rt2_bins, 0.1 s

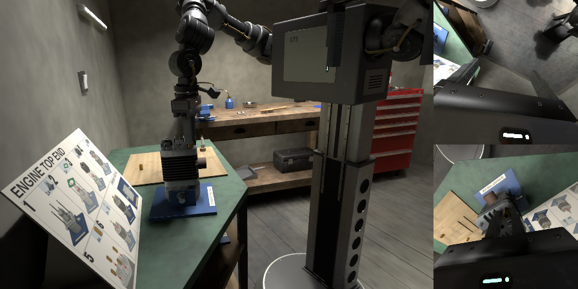R 553 -52 225, 0 0 -100, 69 72 0, 21. L 485 407 427, 0 0 -100, 0 100 0, 110. Base. Camera 848 605 425, -48 -83 -30, -86 51 -4

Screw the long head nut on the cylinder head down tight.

0 128 128 128 128 128 128 255 128 128 128 128 128 128 0 128 128 128
